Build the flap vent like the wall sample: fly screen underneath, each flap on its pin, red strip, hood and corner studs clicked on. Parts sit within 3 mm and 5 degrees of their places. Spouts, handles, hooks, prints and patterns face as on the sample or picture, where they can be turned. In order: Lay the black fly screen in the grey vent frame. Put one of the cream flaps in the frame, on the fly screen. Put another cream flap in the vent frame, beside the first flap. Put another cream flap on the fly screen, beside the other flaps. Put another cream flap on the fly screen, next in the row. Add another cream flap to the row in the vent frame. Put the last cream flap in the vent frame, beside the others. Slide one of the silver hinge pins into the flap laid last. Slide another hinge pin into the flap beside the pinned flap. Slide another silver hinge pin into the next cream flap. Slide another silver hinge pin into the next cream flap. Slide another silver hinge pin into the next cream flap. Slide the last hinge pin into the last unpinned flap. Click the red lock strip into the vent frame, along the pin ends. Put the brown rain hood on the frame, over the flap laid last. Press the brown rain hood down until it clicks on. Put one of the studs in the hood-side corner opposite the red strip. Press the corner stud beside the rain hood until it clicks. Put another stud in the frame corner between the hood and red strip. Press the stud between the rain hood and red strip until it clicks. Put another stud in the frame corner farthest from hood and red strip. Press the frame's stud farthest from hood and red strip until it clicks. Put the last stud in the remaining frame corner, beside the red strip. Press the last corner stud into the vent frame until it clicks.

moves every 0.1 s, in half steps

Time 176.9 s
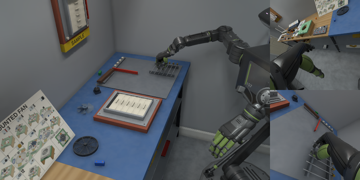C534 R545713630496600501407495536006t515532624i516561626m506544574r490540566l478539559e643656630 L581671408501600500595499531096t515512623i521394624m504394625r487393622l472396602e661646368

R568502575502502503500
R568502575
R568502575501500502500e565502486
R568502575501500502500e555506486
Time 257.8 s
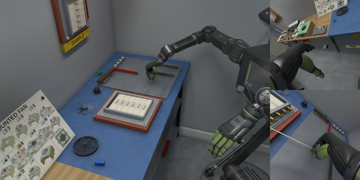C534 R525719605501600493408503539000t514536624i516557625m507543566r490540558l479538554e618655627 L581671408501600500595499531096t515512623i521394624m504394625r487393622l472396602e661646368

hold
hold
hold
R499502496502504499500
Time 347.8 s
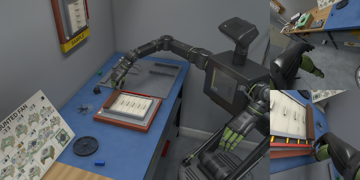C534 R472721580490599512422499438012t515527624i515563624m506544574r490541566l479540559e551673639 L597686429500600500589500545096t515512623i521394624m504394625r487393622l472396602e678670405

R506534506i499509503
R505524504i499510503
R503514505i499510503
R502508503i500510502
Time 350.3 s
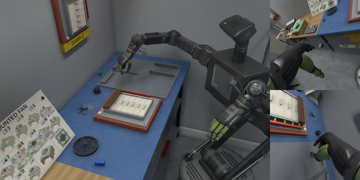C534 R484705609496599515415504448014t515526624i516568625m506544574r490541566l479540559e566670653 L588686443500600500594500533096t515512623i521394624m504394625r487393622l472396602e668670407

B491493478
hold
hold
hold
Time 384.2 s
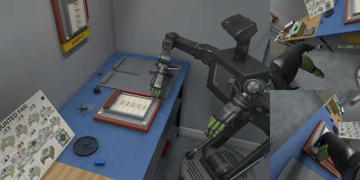C534 R532721557484598506472501404012t515526624i516563623m506543574r490540566l478539560e562673651 L587686444500600500595500531096t515512623i521394624m504394625r487393622l472396602e664670408

R505540511i499508504
R505532511i499509504
R505524511i499510504
R504516509i500510503
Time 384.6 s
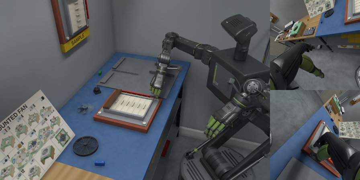C534 R532721557485599506471502404013t515526624i515565625m506544574r490540566l478539560e562673651 L587686445500600500595500531096t515512623i521394624m504394625r487393622l472396602e664670408

R503508508i500510502
R501502504
hold
hold
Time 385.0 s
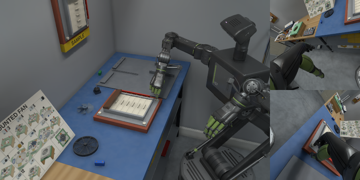C534 R532720558487599508471504404016t515526624i515569626m506544574r490540566l478539560e562672651 L586686445500600500595500531096t515512623i521394624m504394625r487393622l472396602e664670408

hold
R502486499t500489500i500517499
R502464499t500483500i500525498
R507436496i500513499
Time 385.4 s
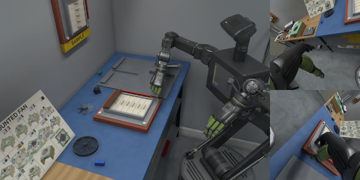C534 R533717558487599509471505404032t515517625i515585626m506544574r490540566l478539560e561671651 L586686445500600500595499531096t515512623i521394624m504394625r487393622l472396602e664670408

R514416493i500501500
R528412489i500494500
R538418485
R536438486e490464485
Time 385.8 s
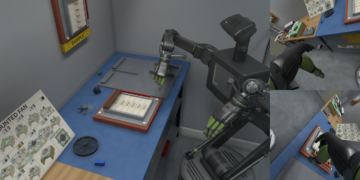C534 R538699556487599509472505404040t515509624i515585625m506544574r490540566l478539560e559666648 L587686445500600500595499531096t515512623i521394624m504394625r487393622l472396602e664670408

R525458491e493474490
R512478497
hold
hold
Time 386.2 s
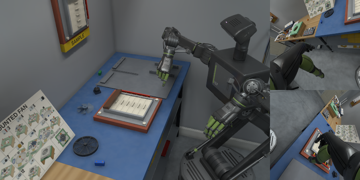C534 R542693555487599510472505404040t515509624i515584625m506544574r490540566l478539560e558662647 L587686445501600500595499531096t515512623i521394624m504394625r487393622l472396602e664670408

hold
R500500500
hold
hold
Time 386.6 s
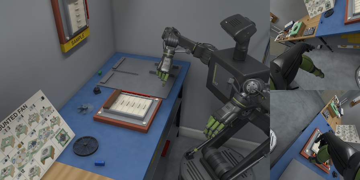C534 R542693555487599509472505404040t515509624i515584625m506544574r490540566l478539560e558662647 L586686445501600500595499531096t515512623i521394624m504394625r487393622l472396602e664670408

hold
hold
hold
hold
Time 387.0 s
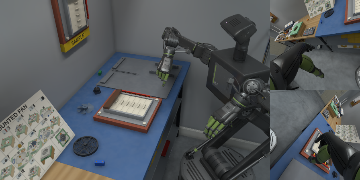C534 R542693555487599509472505404040t515509624i515584625m506544574r490540566l478539560e558662647 L586686445500600500595499531096t515512623i521394624m504394625r487393622l472396602e664670408

done
